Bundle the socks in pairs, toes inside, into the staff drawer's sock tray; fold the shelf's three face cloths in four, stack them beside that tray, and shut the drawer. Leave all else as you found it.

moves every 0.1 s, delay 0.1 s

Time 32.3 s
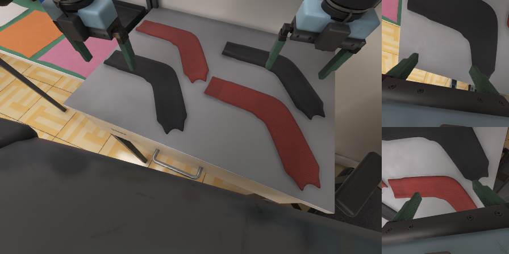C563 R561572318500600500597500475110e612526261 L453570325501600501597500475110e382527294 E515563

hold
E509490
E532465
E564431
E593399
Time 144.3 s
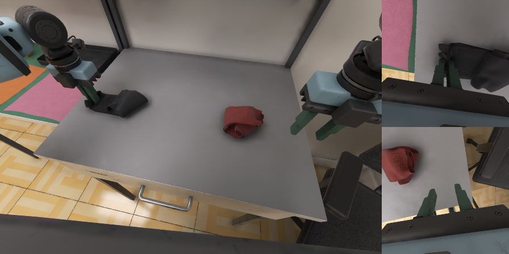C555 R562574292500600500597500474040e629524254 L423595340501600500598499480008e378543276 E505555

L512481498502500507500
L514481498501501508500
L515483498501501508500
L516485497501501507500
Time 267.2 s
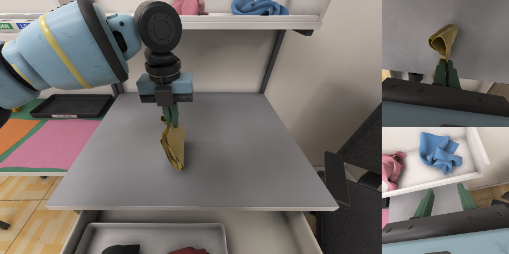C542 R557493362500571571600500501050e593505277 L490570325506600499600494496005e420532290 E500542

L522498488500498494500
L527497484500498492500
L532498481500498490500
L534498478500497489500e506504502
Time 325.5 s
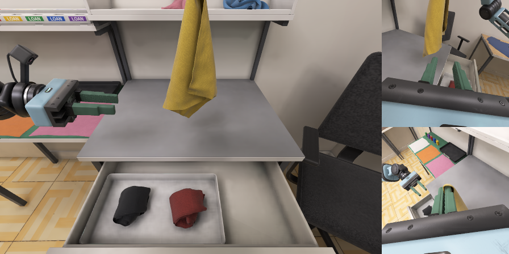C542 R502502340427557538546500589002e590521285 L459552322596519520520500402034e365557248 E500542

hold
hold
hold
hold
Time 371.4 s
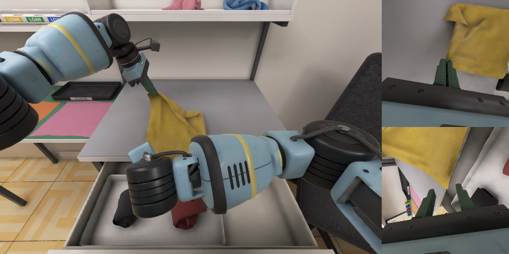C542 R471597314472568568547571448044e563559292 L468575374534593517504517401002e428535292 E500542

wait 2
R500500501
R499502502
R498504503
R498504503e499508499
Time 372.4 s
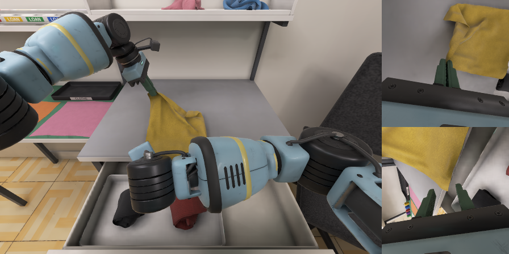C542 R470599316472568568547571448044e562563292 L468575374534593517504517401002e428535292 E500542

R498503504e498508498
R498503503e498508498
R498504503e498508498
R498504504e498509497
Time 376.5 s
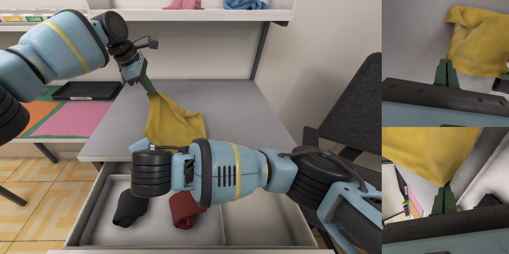C542 R468600321469569566549571449002e561572289 L468573373535592517509515401002e425534291 E500542

R519472491500491500500e529483504 L494485487495488494500
R521471490499490500500e531484502 L495484486494487494500
R521471490499490501500e531486500 L495484486494486494500
R520472491499490501500e530486499 L496485486494486494500
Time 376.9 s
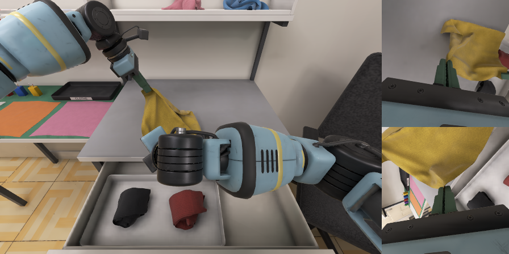C542 R477589318460568561555571456002e573567290 L465567367540590517528506404002e415532288 E500542

R520474493499491501500e529487497 L497485486494487494500
R519476494499492501500e527488496 L497486487493487494500
R518477494498493502500e525489495 L497486487492488495500
R518478494497494502500 L498487486491488495500
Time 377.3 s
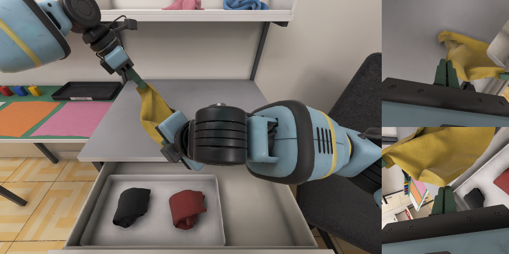C542 R485578315451568555559572463002e585561289 L464561361544588517546493412002e406530285 E500542

R518479495496495502500 L498487486491488495500
R517479495496495502500 L498488486490488495500
R516480495497495502500 L498488487490487494500
R516481495497495502500 L498487487490487494500
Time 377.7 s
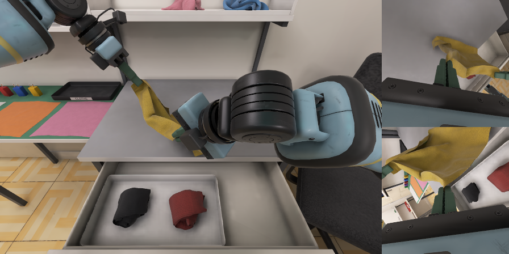C542 R493568312445569547560572464002e595557287 L463556355548586513560478423002e402528282 E500542

R516482495497495502500 L498487487491488495500
R516482495496495502500 L499488487491488495500
R516482496496495502500 L499489487490488495500
R516482497497495502500 L500489487490488494500e490495492
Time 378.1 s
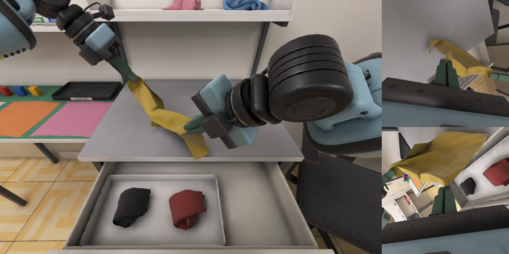C542 R500561310440570539560572465002e602555284 L462550350553584511571463440002e397527280 E500542

R516483498497495502500e515492492 L500490487491488495500e489494491
R516484498497495502500 L501490486491488495500
R516485498497495502500 L501490485490488495500
R517486499496495502500 L501491485490488495500
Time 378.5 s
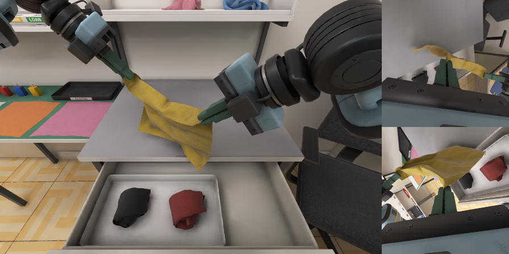C542 R507553309435569531561572466002e609552280 L463546344558581510577450460002e393525276 E500542

R518486501495496501500 L502491485490488495500
R518487501495496501500 L504491484489489496500
R518487502495497501500 L505492483488489496500
R518487502495497501500 L507493482488489496500
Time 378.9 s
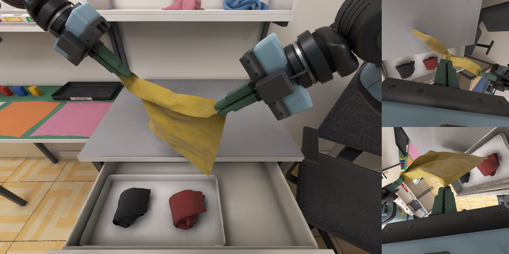C542 R514547309432570522561571465002e614551277 L464542337562578507578440482002e388524273 E500542

R518487503495497500500 L508493482488489497500e494493492
R519488504495497500500 L509492482488490497500
R519489504494497501500 L510493481488490497500
R519489505494497501500 L511493481488489496500
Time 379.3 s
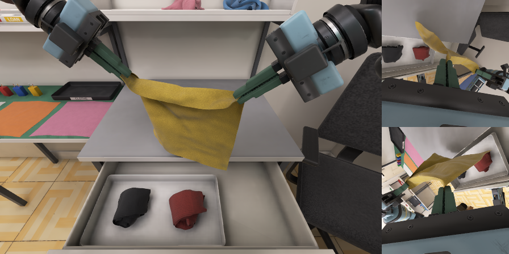C542 R523542311431571514562569462002e616549276 L468539329565576504576435506002e386522270 E500542

R519489506495497500500 L512494481488489496500
R519490506495497500500 L513494480488490497500
R518491506495497500500 L513495481489491497500e497502498
R516492506495497501500 L512495483490491497500e497504499
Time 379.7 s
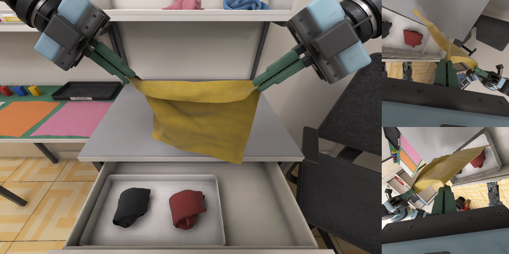C542 R531537313430571505563566460002e617548275 L473536320568573501570434529002e384520268 E500542

R512494505 L510497487492493497500
R509496504498499500500 L507497490494495498500
R505498502 L504499494
L501499498499499500500
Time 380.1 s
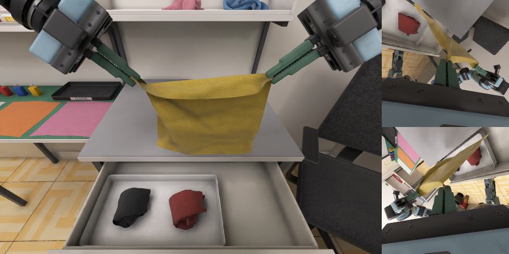C542 R536535315429570500564565458002e617547275 L477535315571571500564436542002e383521267 E500542

hold
hold
hold
hold
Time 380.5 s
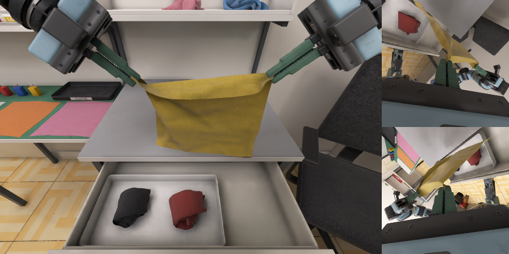C542 R536535315429571500564564458002e617547275 L477535315571571500564436543002e383521267 E500542

hold
hold
hold
hold
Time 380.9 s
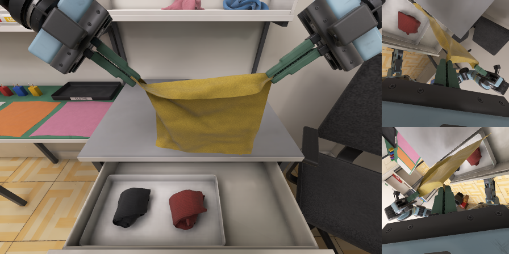C542 R536535315429571500564564458002e617547275 L477535315571571500564436543002e383521267 E500542

hold
hold
hold
hold
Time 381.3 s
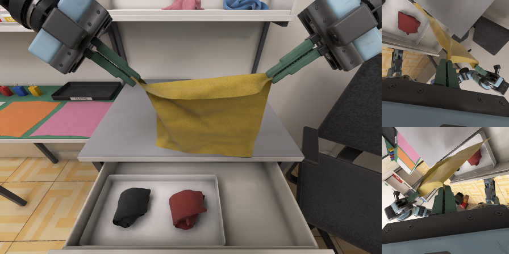C542 R536535315429571500564564458002e617547275 L477535315571571500564436543002e383521267 E500542

hold
hold
hold
hold
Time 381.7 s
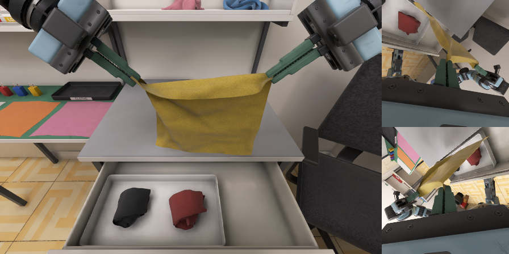C542 R536535315429571500564564458002e617547275 L477535315571571500564436543002e383521267 E500542

R501501500 L500501500
R502505498 L501505498
R503511496 L502511496
R505517495499500500500 L503517495
R506521495 L504521495
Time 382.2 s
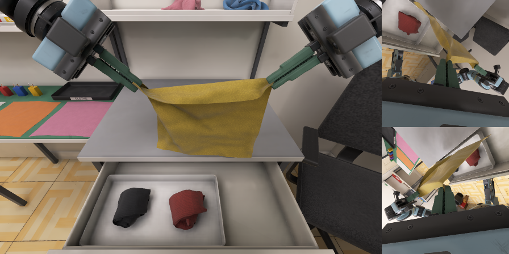C542 R537538314429571500564564458002e618548274 L478538314571571500564436543002e382522267 E500542

R507523496e511511489 L504524496
R507524499e511509489 L504524498
R506523502 L504523502e500506502
R506521507 L504521507
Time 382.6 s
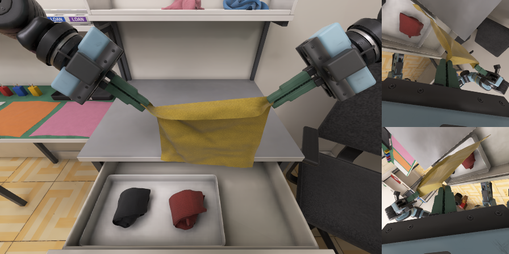C542 R539548313429570499564564458002e623553269 L479548313571571500564436543002e381526267 E500542

R505519513500500499500 L504519513
R504518519 L503519519
R503517524 L503516524
R503517527 L503516527
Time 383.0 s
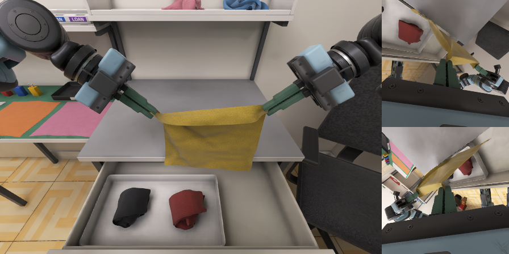C542 R541556320429571499564564458002e623557269 L481556319571571500564436543002e383529270 E500542

R503516528 L502515528
R502515528 L501515528501499500500e513505512
R501514528503501499500 L501514528503498501500
R501514527506503497500 L501514527506497502500
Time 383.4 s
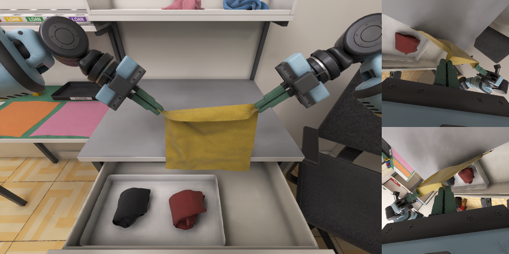C542 R542563332429571499565564458002e618559273 L482563331571571501564436543002e389533275 E500542

R500514527509504496500 L500515526508497503500
R500513527510504496500 L500514527510496504500
R500512528510504496500 L499512528510495504500
R500511528510505496500 L500511528510496504500e509497505
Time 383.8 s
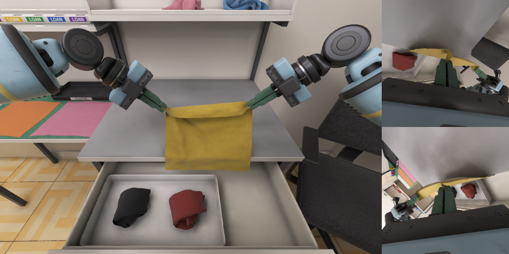C542 R542569343433574512566566463002e614560275 L482569343567573513565434538002e393534279 E500542

R501510528509504496500 L499510528509496504500
R501509528507503497500 L499508528507497503500
R500507528 L500508528504498501500
R500506527 L500507527
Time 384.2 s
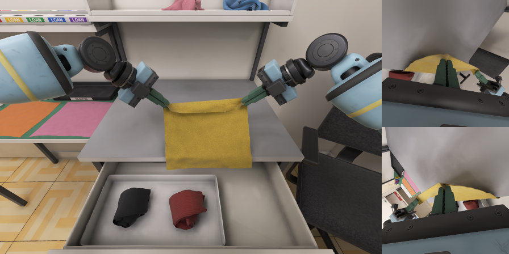C542 R542573356437575523567567467002e610561278 L482573355563574524567433533002e398535282 E500542

R501505525 L499505525
R501503522 L499504523
R501502518 L500503518
R501502514 L500502514
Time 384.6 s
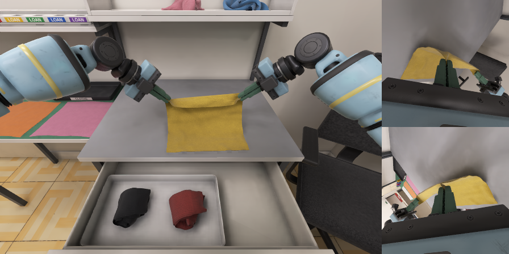C542 R542575366437574523567567467002e602559283 L482575366563574525566433533002e405538286 E500542

hold
R500500502 L499499502
L499499500
hold
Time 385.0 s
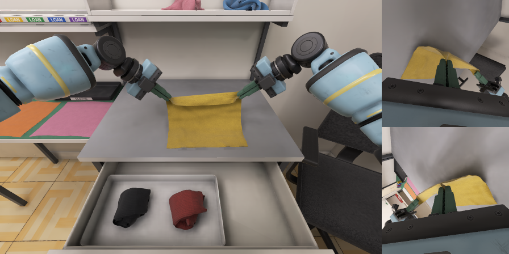C542 R542576369438575524567567467002e599558285 L482575368563574525566433533002e409539287 E500542

hold
R501500499
R501500496 L500501496
R501501491 L501502491500500501500
R502503486501500500500e517506491 L501503486e488494495
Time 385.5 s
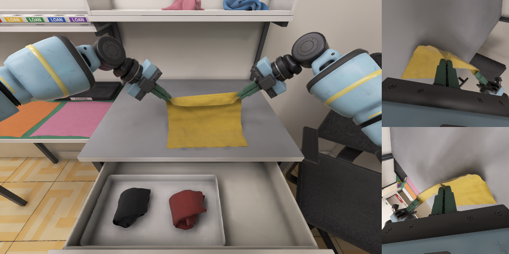C542 R542576367438575524567566467002e599558285 L482576367562574525566433533002e408539287 E500542

R503504483e520507488 L501504482
R503506480499500500500e518508488 L501506480498501500500
R502508479498498501500e515509489 L501507479497502500500
R502511479495496501500 L501511479495504499500
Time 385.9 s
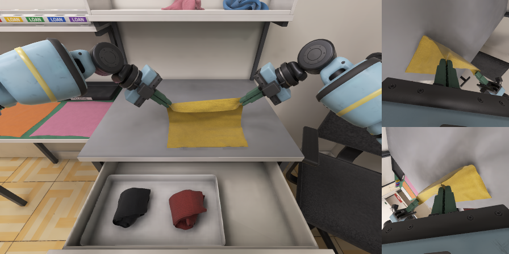C542 R543578360438575524567567467002e607561280 L483578359562575524567434533002e403537285 E500542

R503513479493495502500 L502513479494505498500
R503514479493494502500 L502515479493505498500
R503517480495495501500 L502517480494505499500
R502517483497497501500 L502517482496503499500
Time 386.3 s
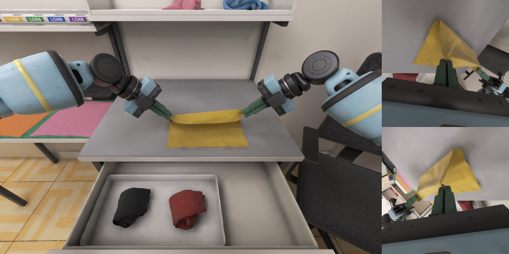C542 R544583351434574513568565467002e611565277 L484583350565575513568435534002e399541283 E500542

R502517485 L501517484
R502516486 L501516487
R501515488 L501515488
R501513491 L500513491
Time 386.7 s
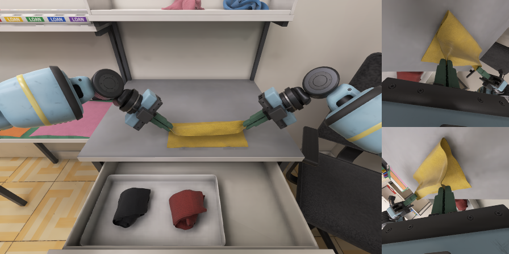C542 R545591344434574510568565467002e615569273 L484591344566574510568435535002e396544282 E500542

R500510494 L500510494e497500498
R501505497 L500506497
L500501499
hold
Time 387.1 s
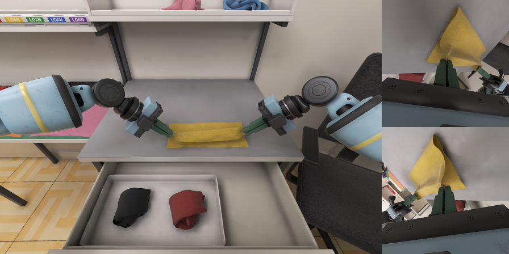C542 R545594342434574510568565467002e616572270 L485594342566574511568435534002e395546281 E500542

hold
hold
R500495503 L499494503
R499489507500500499500 L499489506
R499483510 L499483510
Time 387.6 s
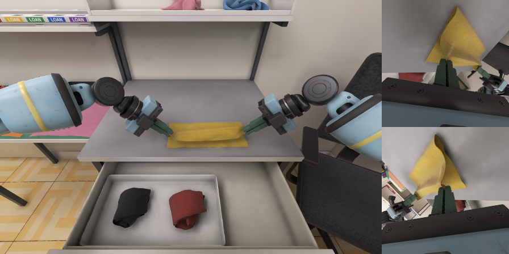C542 R545593343434574510568565467002e616571270 L484593343566574510568435535002e395545281 E500542

R500481513 L499481513500501500500
R499480515 L499480516
R499481517499501500500 L499482517500499500500
R499483520498507500500 L499483519499493500500
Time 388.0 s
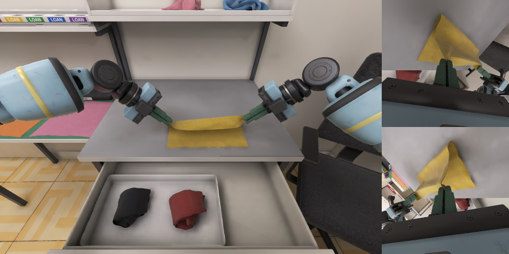C542 R544585349434575510568565467002e612567275 L484585348566574510568435534002e398543283 E500542

R499485521497513501500e493487509 L499486521497487500500
R500488522497516501500 L500488523497484499500e509488504
R501491523497517501500 L499491524497483499500e510489505
R500494524497514501500 L499494525497485500500e513491505
